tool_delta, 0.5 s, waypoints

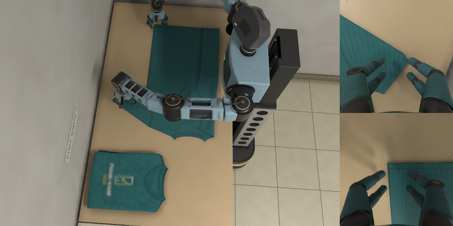R -50 1606 1218, 0 100 0, 100 0 -9, 43, tips 19 -30 131, 19 30 131, -19 30 131, -19 -29 131. L -207 1607 735, 0 100 0, -100 0 9, 47, tips 19 32 131, 19 -32 131, -19 -32 131, -19 32 131. Base. Camera 1651, 1 92 38, 100 -1 0

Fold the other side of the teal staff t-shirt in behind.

R503503529500500500500t500500500i500500500m500500500r500500500 L499494529500500500500t500499500i500500500m500500500r500500500 B500500500
